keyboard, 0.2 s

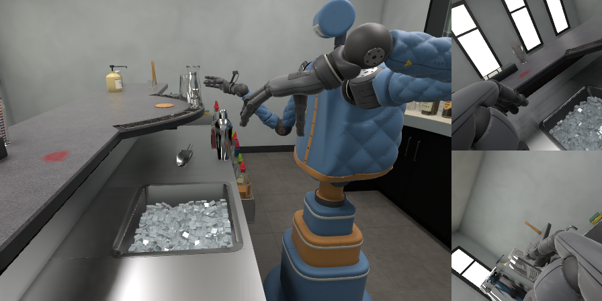R -107 168 1603, -100 -9 1, 1 -5 100, 96, tips 17 -11 122, 28 101 125, 6 105 125, -18 105 121. L 102 150 586, -20 94 28, 95 25 -19, 96, tips 17 13 122, 29 -106 123, 6 -107 125, -18 -107 121. Camera 1360, 0 34 94, 100 1 0

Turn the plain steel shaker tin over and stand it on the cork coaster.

R> d1 f12 w10 k2 e2 j5
